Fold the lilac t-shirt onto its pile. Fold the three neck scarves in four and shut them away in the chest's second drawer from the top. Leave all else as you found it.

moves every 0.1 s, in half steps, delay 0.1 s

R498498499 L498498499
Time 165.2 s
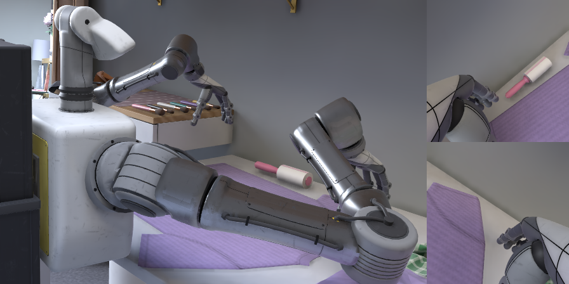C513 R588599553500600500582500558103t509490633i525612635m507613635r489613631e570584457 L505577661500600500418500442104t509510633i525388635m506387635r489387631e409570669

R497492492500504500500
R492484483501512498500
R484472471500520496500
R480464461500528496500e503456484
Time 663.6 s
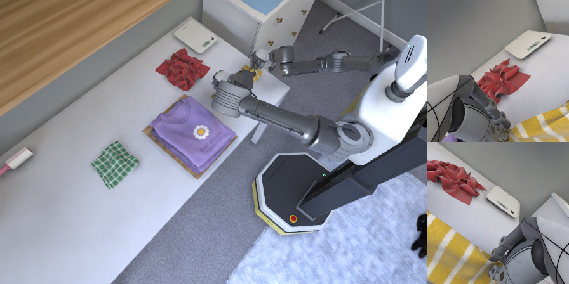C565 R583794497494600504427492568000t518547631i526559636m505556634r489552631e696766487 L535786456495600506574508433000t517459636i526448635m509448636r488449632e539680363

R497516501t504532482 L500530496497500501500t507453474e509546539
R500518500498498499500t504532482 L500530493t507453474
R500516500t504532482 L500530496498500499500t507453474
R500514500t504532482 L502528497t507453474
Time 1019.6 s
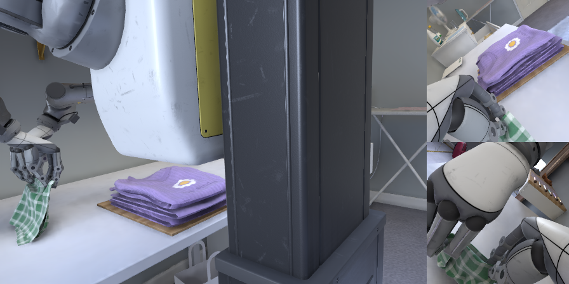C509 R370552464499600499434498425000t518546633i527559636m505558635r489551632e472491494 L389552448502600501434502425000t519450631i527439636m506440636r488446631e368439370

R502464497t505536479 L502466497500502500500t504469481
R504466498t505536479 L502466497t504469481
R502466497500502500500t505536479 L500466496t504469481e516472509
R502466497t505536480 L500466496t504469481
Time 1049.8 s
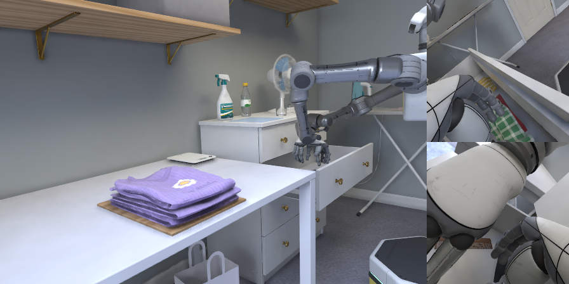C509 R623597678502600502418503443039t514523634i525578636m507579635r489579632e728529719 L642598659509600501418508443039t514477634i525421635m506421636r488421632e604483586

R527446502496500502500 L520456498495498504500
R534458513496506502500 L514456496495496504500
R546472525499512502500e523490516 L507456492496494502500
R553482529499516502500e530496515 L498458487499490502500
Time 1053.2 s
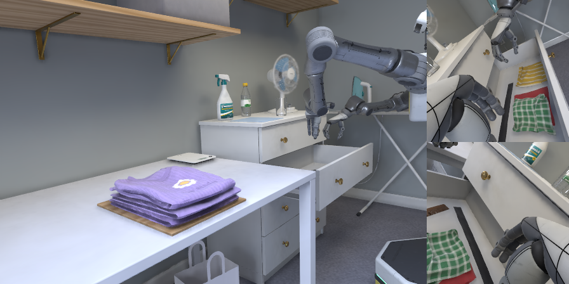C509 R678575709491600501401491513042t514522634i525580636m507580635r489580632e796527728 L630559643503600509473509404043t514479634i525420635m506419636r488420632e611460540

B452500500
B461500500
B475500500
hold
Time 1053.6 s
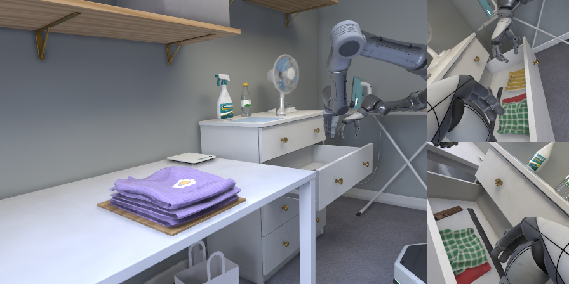C509 R693574696491600501401491513042t514522634i525580636m507580635r489580632e811527714 L645559630502600509473509404043t514479634i525420635m506419636r488420632e625460527

hold
hold
hold
hold
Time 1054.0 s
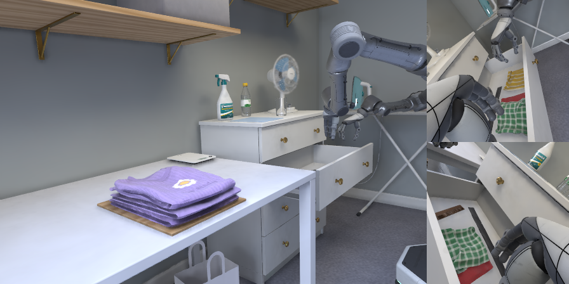C509 R692575696491600501401491513042t514522634i525580636m507580635r489580632e813527713 L644560630503600509473509404043t514479634i525420635m506419636r488420632e627460526

hold
hold
hold
hold
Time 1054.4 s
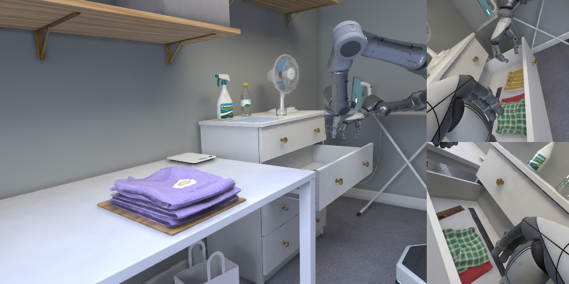C509 R693574696491600501401491513042t514522634i525580636m507580635r489580632e813527713 L645559630502600509473509404043t514479634i525420635m506419636r488420632e627460525

hold
R508502491501504505500t501503500i500496500m500497500r500497500 L504498498
R511506481503506511500t501506500i500494500m500495500r500494500 L504500498500500500500
R516512472504508514500i500494500m500495500
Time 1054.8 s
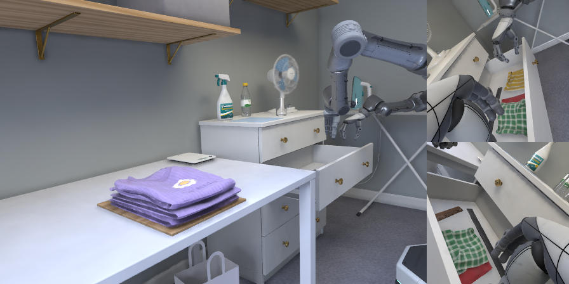C509 R693574695488599502402488515038t514523634i525578636m507578635r489579632e814528712 L645558630502600509473509404043t514479634i525420635m506419636r488420632e627459525

R520516465505512519500t501504500i500494500m500495500r500494500
R522518462507514520500t501503500i500494500m500495500r500494500
R522520462507514520500t500503500i500494500m500495500r500494500
R522518462506512522500t501503501i500494500m500495500r500494500
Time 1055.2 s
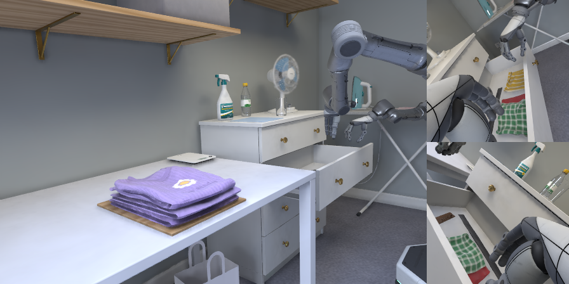C509 R697576688475597507406474523025t515529634i525570636m507572636r489571632e821541704 L645559630502600509473510404043t514479634i525420635m506419636r488420632e627459525

R522520462506512522500t501504501i500494500m500495500r500494500
R518524462507514520500t501504500i500493500m500494500r500494500
R514528464507514520500t501506500i500493500m500494500r500494500
R511532465509514519500t501506500i500493500m500494500r500494500e492562435
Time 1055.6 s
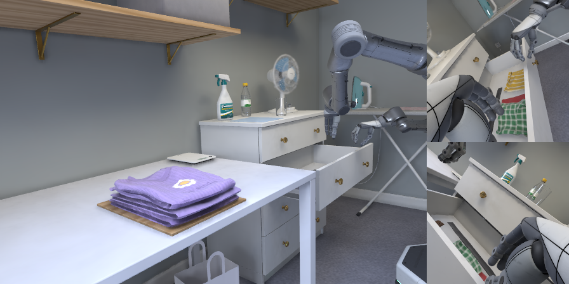C509 R700579681461591514415458531013t516533635i525562636m507565636r489563632e828558689 L645559630502600509473510404043t514479634i525420635m506419636r488420632e627459525

R509534466509514519500t501506500i500494500m500494500r500494500e488560433
R507534465509514519500t501506500m500494500r500495499e487560423
R506534466509514519500t501506500i499498499m500495500e486556417
R508536467509512519500t501506500r500499500
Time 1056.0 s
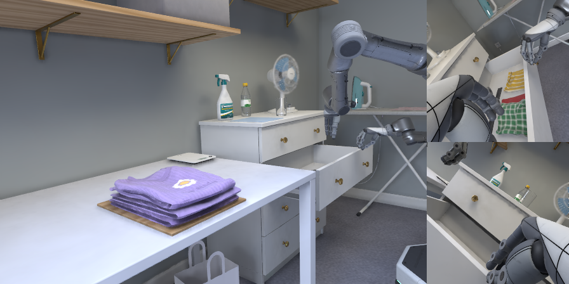C509 R701585675450583525426444537000t517541635i525555636m507557636r489556631e834571669 L645559630502600509473509404043t514479634i525420635m506419636r488420632e627459525

R508536467509512519500t501505498i499497499m500498499
R504538470510512518500t501514495i498492497m499495498 L504504498
R499542474510514515500t502517493i498490496m499495497
R496546479507512511500t501513495i498492496m500496498e456528456
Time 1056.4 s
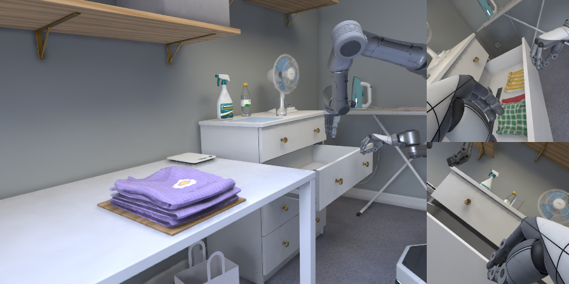C509 R701591670443574537438432539000t518545634i525555636m506554635r489556632e837580646 L645558630502600509473510404043t514479634i525420635m506419636r488420632e627459525

R494548483506512510500t500503499i500497499m501500500e453522477
R495548485507512511500t500501499i500498499e451520485
R494544487507510509500
R489540496505506507500m499500500
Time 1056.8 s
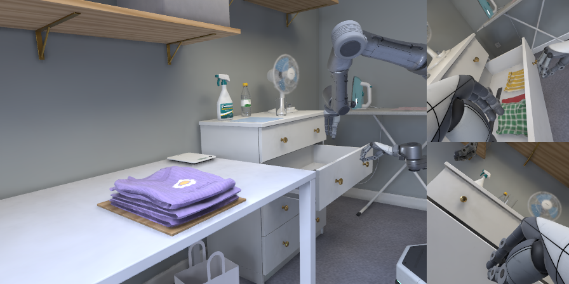C509 R699600667441567546447425541000t518545634i525555636m507554635r489556632e834583634 L645559630502600509473509404043t514479634i525420635m506419636r488420632e627459526

R485536505502504504500
R487528511
R489518510500500500500
hold
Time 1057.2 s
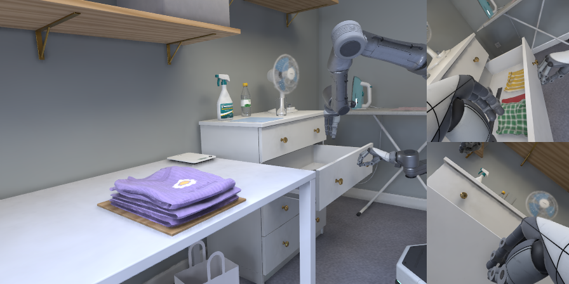C509 R696606668441564549451423541000t518545634i526555635m506554635r489556632e829585635 L645559630502600509473509404043t514479634i525420635m506419636r488420632e627459526

R502504501500500500500
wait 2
R503504499
hold
R499504502
R494506506
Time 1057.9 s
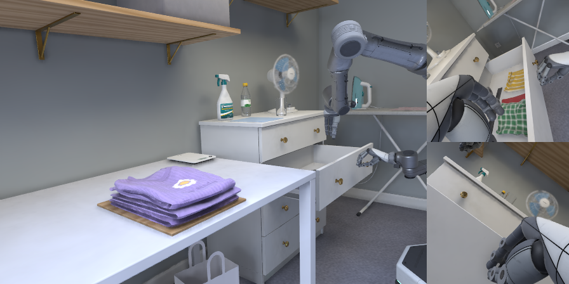C509 R695607669441564549451423541000t518545634i526555635m506554635r489556632e828585636 L645559630502600509473510404043t514479634i525420635m506419636r488420632e627459526

R489508510t500504500i499497499
R487510511
R486512512
R486510512t500503499
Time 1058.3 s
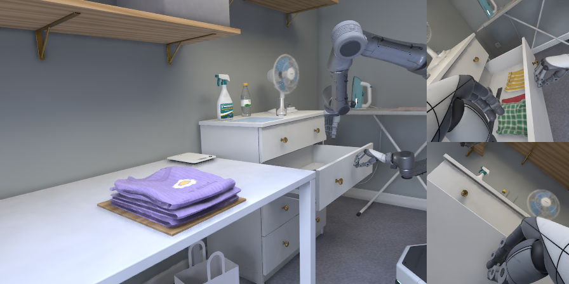C509 R692608671441564549451423541000t518545634i525556636m506554635r489556632e826586637 L645559630502600509473509404043t514479634i525420635m506419636r488420632e627459526

R486508512t500502499
R486508512
R484508516t500503499
R481508517t500504499
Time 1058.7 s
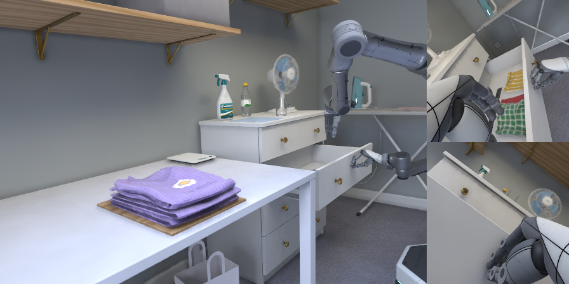C509 R689609674441564549451423541000t517544634i525555635m506552634r489556632e822586639 L645558630502600509473510404043t514479634i525420635m506419636r488420632e627459526

R485508514 L502506497500500500500
R491504511 L504504498
R497502505
hold
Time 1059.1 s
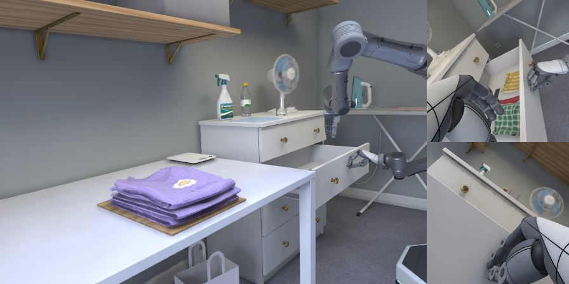C509 R686610676441564549451423541000t518544634i525555635m506552634r489556632e819587641 L645559630502600510473510404043t514479634i525420635m506419636r488420632e627460525

hold
R494504506
R487504514
R480504523
R473504526
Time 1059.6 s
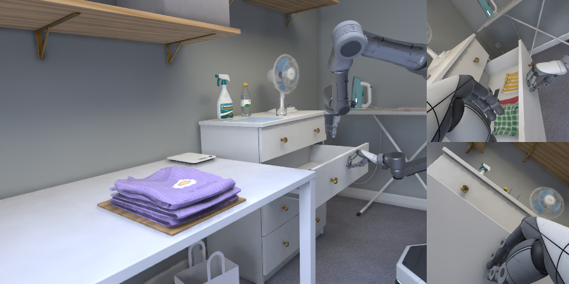C509 R685610677441564549451423541000t517544635i525555635m506551634r489556632e817587642 L645558630502600510473510404043t514479634i525420635m506419636r488420632e627460525

R472504528
R472502528
R472502528
R472502528t501503499
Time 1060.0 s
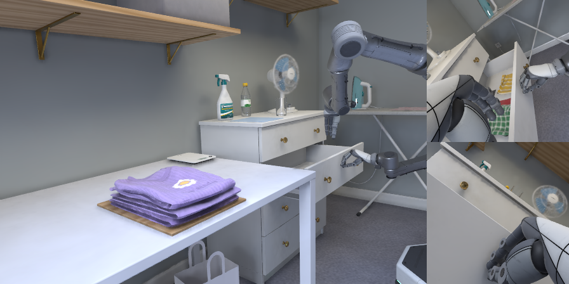C509 R679610683441564549451423541000t517544635i525555635m506552634r489556632e811587645 L645559630502600510473510404043t514479634i525420635m506419636r488420632e627460525

R472502528
R472502528
R472502528
R472502528
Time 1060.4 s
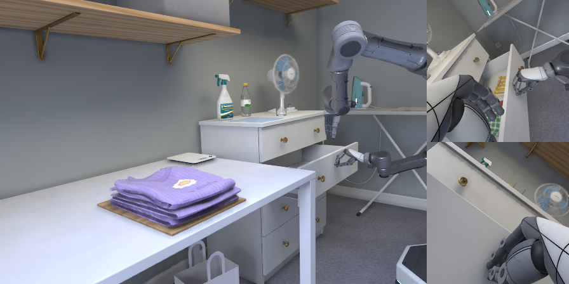C509 R672610688441564549451423541000t517544634i525555635m506552634r489556632e805587649 L645558630502600510473510404043t514479634i525420635m506419636r488420632e627460525

R472502528
R472500528
R472500528t500504499
R472500528
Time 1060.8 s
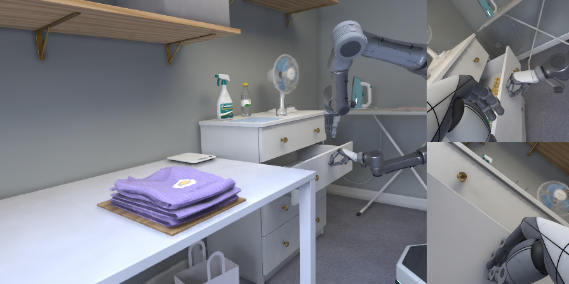C509 R666610694441564549451423541000t517544634i525555635m506552634r489556632e798586652 L645558630502600510473510404043t514479634i525420635m506419636r488420632e627460525

R472500528
R472500528
R473500526t501503499
R473500526
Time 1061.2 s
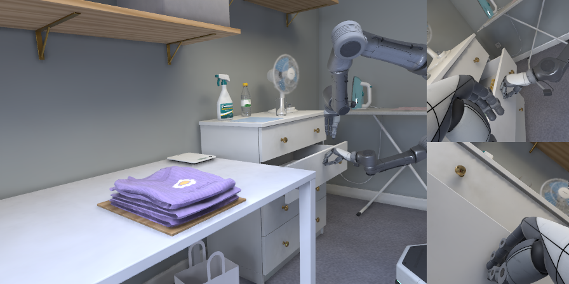C509 R659610700441564549451423541000t517544635i525555635m506551634r489556632e791584656 L645558630502600510473510404043t514479634i525420635m506419636r488420632e627460525

R473500526
R473500526
R473500526
R473500526
